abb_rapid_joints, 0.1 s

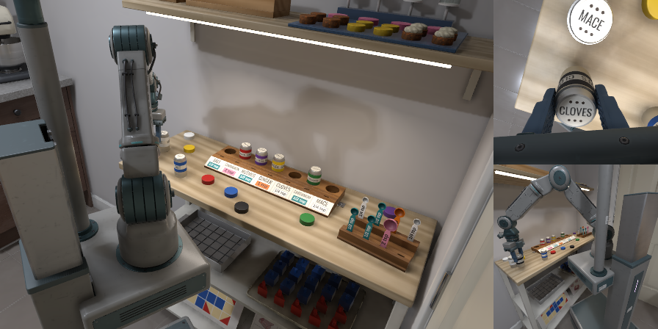R joints -73 36 -5 93 3 51 16, 257 514 922, 1 0 -100, 77 -64 1, 44. Torso joints 496. Base. Camera -134 -684 1544, 50 71 -50, 84 -55 6
MoveAbsJ [-72.6,35.5,-4.9,93.0,3.1,51.3,16.3], vmax, fine, tool0;
g_MoveTo 43.7;
Set_torso [495.8];
Set_base [0.0,0.0,0.0];

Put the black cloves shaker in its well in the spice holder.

MoveAbsJ [-71.5,31.6,-5.3,93.3,2.9,54.9,16.3], vmax, fine, tool0;
g_MoveTo 33.8;
Set_base [0.1,0.0,0.0];
